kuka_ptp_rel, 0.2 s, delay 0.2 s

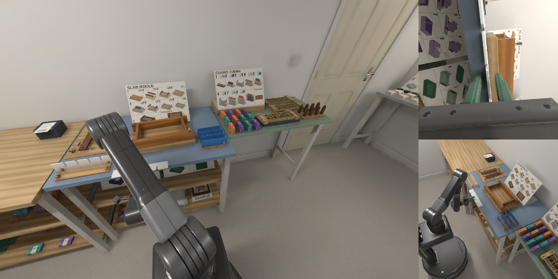R joints -29 72 121 -149 102 97, 515 190 852, 100 -2 1, -1 0 100, 24. Torso joints 437. Base. Camera -85 -21 1491, 76 -21 -62, -26 -97 0

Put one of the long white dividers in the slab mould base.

GRIP(0.3)
